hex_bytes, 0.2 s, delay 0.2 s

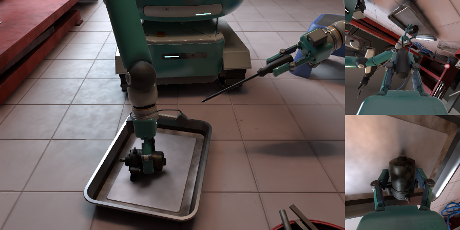R -62 534 529, 6 96 -27, -1 -27 -96, 68. L 271 320 667, -89 43 -15, 33 38 -86, 22. Camera 566, 0 58 81, 100 0 0

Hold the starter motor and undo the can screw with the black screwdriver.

7FE8007FA800800800B55800800800800800800FEC
